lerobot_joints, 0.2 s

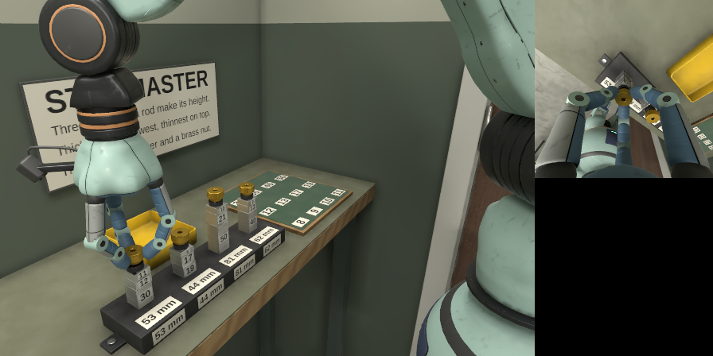R joints -34 19 105 -6 49 114, 377 262 98, 0 0 -100, 25 -97 0, 19, tips 0 -17 146, 15 9 146, -16 9 146. Torso joints 271. Base. Camera 12 482 354, 54 -75 -38, -82 -58 -1
{"j1.pos": -34.4, "j2.pos": 18.9, "j3.pos": 105.3, "j4.pos": -6.0, "j5.pos": 49.5, "j6.pos": 113.8, "grip.pos": 13, "thumb_x.pos": 0.0, "thumb_y.pos": -17.1, "thumb_z.pos": 146.4, "index_x.pos": 14.9, "index_y.pos": 9.4, "index_z.pos": 146.3, "middle_x.pos": -15.5, "middle_y.pos": 9.0, "middle_z.pos": 145.8, "t1.pos": 271.3, "forward.pos": 0.0, "left.pos": 0.0, "turn_left.pos": 0.0}

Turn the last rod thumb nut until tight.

{"j1.pos": -34.3, "j2.pos": 18.9, "j3.pos": 105.4, "j4.pos": -5.8, "j5.pos": 49.3, "j6.pos": 143.0, "grip.pos": 3, "thumb_x.pos": 0.0, "thumb_y.pos": -4.5, "thumb_z.pos": 140.3, "index_x.pos": -1.3, "index_y.pos": -0.7, "index_z.pos": 137.1, "middle_x.pos": -2.0, "middle_y.pos": -1.5, "middle_z.pos": 137.8, "t1.pos": 271.3, "forward.pos": -0.1, "left.pos": 0.2, "turn_left.pos": 0.0}
